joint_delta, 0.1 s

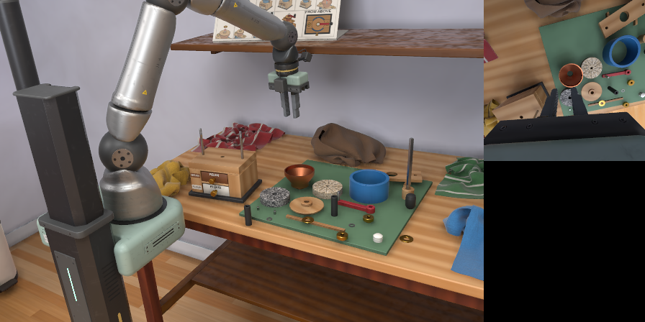R joints 46 19 23 102 -8 56 -10, 486 -231 244, 7 -3 -100, -18 -98 1, 23. Torso joints 511. Base. Camera -669 -827 649, 76 52 -39, 53 -84 -8

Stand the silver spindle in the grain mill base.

R530541488445490500506500 B500500500
